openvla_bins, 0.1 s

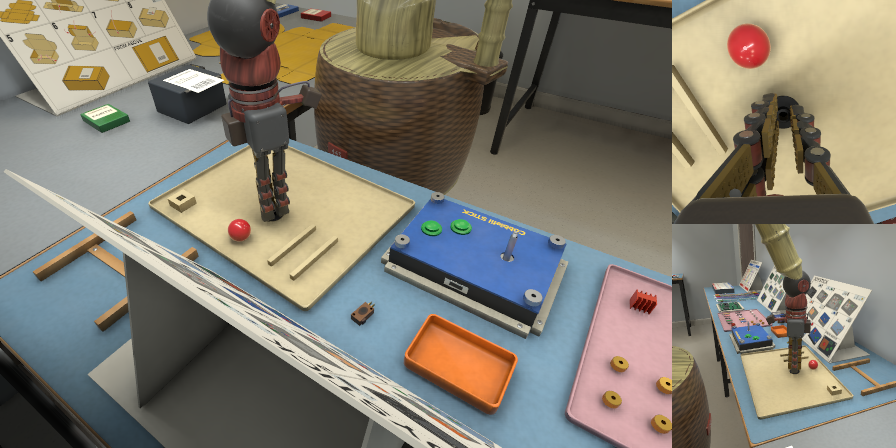R -104 -33 686, 2 75 66, -50 -57 65, 12. Camera 457, -1 -75 -66

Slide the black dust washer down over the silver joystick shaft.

128 121 121 128 128 128 15
